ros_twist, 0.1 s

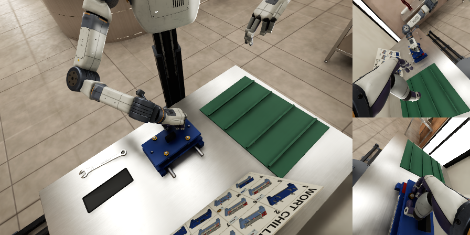R 475 -117 84, 1 -1 -100, -12 99 -1, 13, tips 18 27 106, 17 67 108, 7 44 73, -10 40 65, -21 39 58. L 388 243 347, 0 0 -100, -37 93 0, 70, tips 15 -5 125, 24 -89 125, 6 -89 125, -10 -40 66, -22 -40 59. Base. Camera 898 -171 745, -57 9 -82, 29 95 -10

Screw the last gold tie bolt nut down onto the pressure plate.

right_twist: {linear: {x: 0.000, y: 0.002, z: -0.007}, angular: {x: -0.07, y: -0.01, z: 2.18}}
right_gripper: {position: 0.013}
right_thumb: {thumb_x: 0.000, thumb_y: 0.000, thumb_z: 0.000}
right_index: {index_x: 0.000, index_y: 0.000, index_z: 0.000}
right_middle: {middle_x: 0.000, middle_y: 0.000, middle_z: 0.000}
right_ring: {ring_x: 0.000, ring_y: 0.000, ring_z: 0.000}
right_little: {little_x: 0.000, little_y: 0.004, little_z: 0.011}
left_twist: {linear: {x: 0.000, y: 0.000, z: 0.000}, angular: {x: 0.00, y: 0.00, z: 0.00}}
left_gripper: {position: 0.070}
left_thumb: {thumb_x: 0.000, thumb_y: 0.000, thumb_z: 0.000}
left_index: {index_x: 0.000, index_y: 0.000, index_z: 0.000}
left_middle: {middle_x: 0.000, middle_y: 0.000, middle_z: 0.000}
left_ring: {ring_x: 0.000, ring_y: 0.000, ring_z: 0.000}
left_little: {little_x: 0.000, little_y: 0.000, little_z: 0.000}
cmd_vel: {linear: {x: 0.000, y: 0.000}, angular: {z: 0.00}}
